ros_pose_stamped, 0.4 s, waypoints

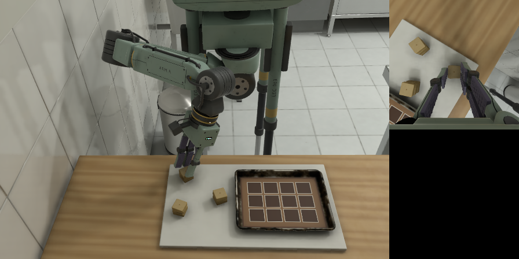R 551 -138 56, 19 -32 -93, -86 -52 0, 28. Camera 1178 -46 772, -73 -7 -68, -5 100 -6
pose: {position: {x: 0.5514, y: -0.1377, z: 0.0563}, orientation: {x: 0.855, y: -0.482, z: 0.166, w: 0.093}}
gripper: {position: 0.0282}

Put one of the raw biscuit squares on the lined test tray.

pose: {position: {x: 0.5614, y: -0.1132, z: 0.0786}, orientation: {x: 0.881, y: -0.433, z: 0.171, w: 0.083}}
gripper: {position: 0.0257}
